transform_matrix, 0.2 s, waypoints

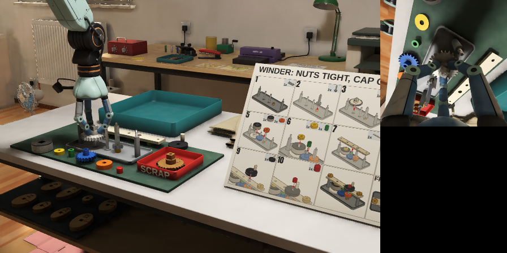R 488 49 66, -3 -1 -100, 100 -4 -3, 20, tips 0 -16 147, 15 9 147, -18 10 146. Base. Camera -369 -826 460, 80 52 -31, 54 -84 -1
matrix: 0.040 0.999 -0.028 0.488 0.999 -0.041 -0.007 0.049 -0.008 -0.028 -1.000 0.066; gripper: 0.020; thumb: 0.000 -0.016 0.147; index: 0.015 0.009 0.147; middle: -0.018 0.010 0.146
base: 0.000 0.000 0.000

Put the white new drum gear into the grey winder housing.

matrix: 0.040 0.999 -0.026 0.488 0.999 -0.041 -0.007 0.049 -0.008 -0.026 -1.000 0.061; gripper: 0.004; thumb: -0.001 -0.008 0.143; index: 0.006 0.004 0.142; middle: -0.007 0.003 0.141
